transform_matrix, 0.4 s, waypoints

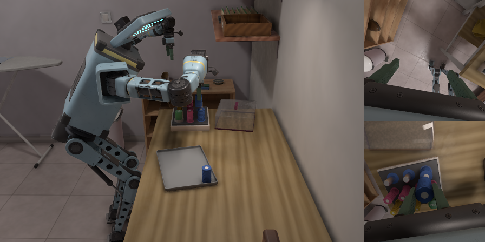R 476 -216 167, 0 0 -100, -23 -97 0, 36. L 437 345 244, 1 0 -100, 0 -100 0, 110. Base. Camera 37 -1865 828, 19 89 -42, 98 -22 -3
right matrix: 0.974 -0.228 -0.002 0.476 -0.228 -0.974 0.000 -0.216 -0.002 0.001 -1.000 0.167; gripper: 0.036
left matrix: 1.000 0.000 0.009 0.437 0.000 -1.000 -0.004 0.345 0.009 0.004 -1.000 0.244; gripper: 0.110
base: 0.000 0.000 0.000

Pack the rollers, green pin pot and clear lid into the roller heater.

right matrix: 0.974 -0.227 0.002 0.517 -0.227 -0.974 0.003 -0.099 0.002 -0.003 -1.000 0.159; gripper: 0.027
left matrix: 1.000 0.000 0.009 0.437 0.000 -1.000 -0.005 0.345 0.009 0.005 -1.000 0.245
